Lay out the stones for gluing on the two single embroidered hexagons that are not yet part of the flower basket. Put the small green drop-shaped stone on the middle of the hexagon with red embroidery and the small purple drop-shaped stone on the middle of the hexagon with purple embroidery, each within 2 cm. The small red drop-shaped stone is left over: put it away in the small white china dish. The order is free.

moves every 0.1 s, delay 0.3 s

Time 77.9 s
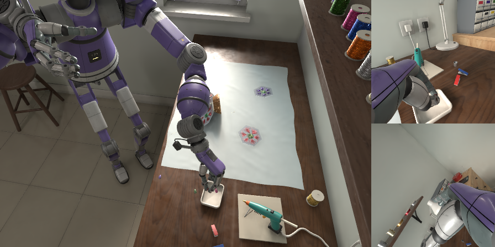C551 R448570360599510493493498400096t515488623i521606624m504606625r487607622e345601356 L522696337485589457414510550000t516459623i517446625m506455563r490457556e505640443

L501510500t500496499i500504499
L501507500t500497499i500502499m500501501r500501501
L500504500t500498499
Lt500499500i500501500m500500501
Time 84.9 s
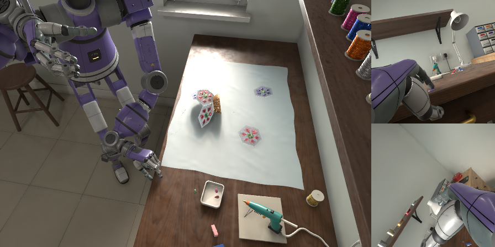C551 R448570360599510493493498400096t515488623i521606624m504606625r487607622e345601356 L470712358552565445430569515027t515482625i515423625m506456574r490460566e467667442

L498499500t500496499i500507499
L498499500t500497500
L498499500t500497500i500505500m500500499
L498499501i501505500
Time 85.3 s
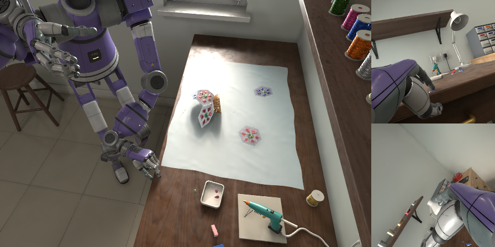C551 R448570360599510493493498400096t515488623i521606624m504606625r487607622e345601356 L469711358553565445430569515017t516474623i516429625m506456571r490460563e467667442

L498499501t500497500i501506500e497503503
L498499500t500497499i500506499e497503503
L499499500t500496499i500506499
L499499500
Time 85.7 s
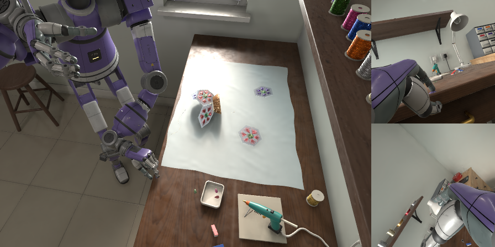C551 R448570360599510493493498400096t515488623i521606624m504606625r487607622e345601356 L468710358552565445430569515012t516471623i516432625m506456571r490460563e467667443

L500499500
L500498500t500499500i500504499
L501498500t500499500i500504499
Lt500498500
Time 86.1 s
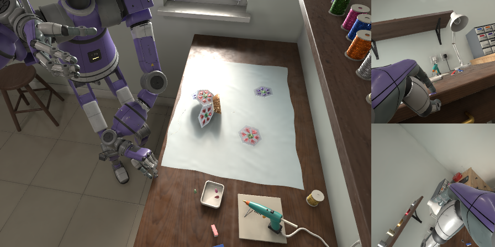C551 R448570360599510493493498400096t515488623i521606624m504606625r487607622e345601356 L468710358552565445430569515007t516467623i516435625m506456570r490460563e467667443

hold
Li500502500
hold
Lt499499500i500503500
hold
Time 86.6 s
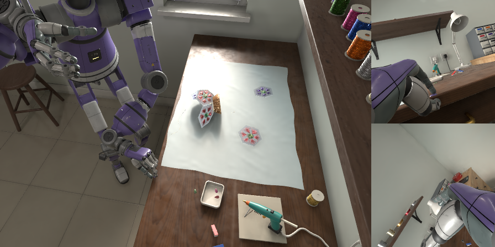C551 R448570360599510493493498400096t515488623i521606624m504606625r487607622e345601356 L468709358552565445430569515003t516465623i516439624m506456570r490460563e467667443

Lt500498500
Li500503499r500499499
Lt500498500m500500498r500499498
L500500499500499500500i500504499m500500497r500499497
hold
L500499500
Lt500499500
L500500500
